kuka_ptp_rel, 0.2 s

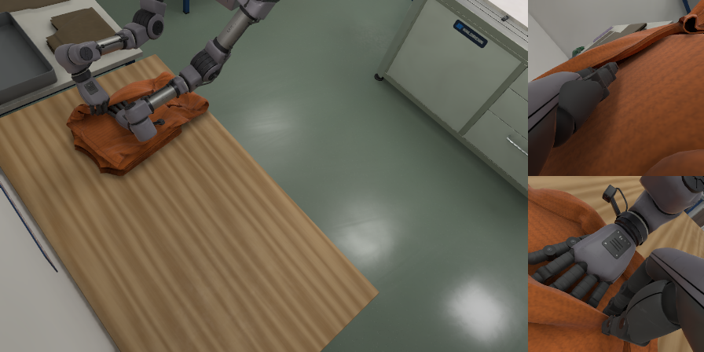R joints 29 -14 75 22 -100 -79, 532 -72 121, 0 -6 -100, 0 100 -6, 0, tips 15 37 125, 21 51 126, 5 49 126, -11 47 122, -28 48 110. L joints 26 -13 56 42 -90 -96, 458 -14 20, -10 -28 -95, 18 94 -29, 30, tips 56 -104 74, 30 -143 97, 5 -154 102, -20 -145 97, -44 -122 85. Torso joints 559. Base. Camera 1062 896 1362, -50 -24 -84, -63 76 16

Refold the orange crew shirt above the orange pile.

R: PTP_REL {A1 0.11, A2 -0.55, A3 -1.40, A4 -0.56, A5 1.27, A6 -0.30}
L: GRIP(29.7)
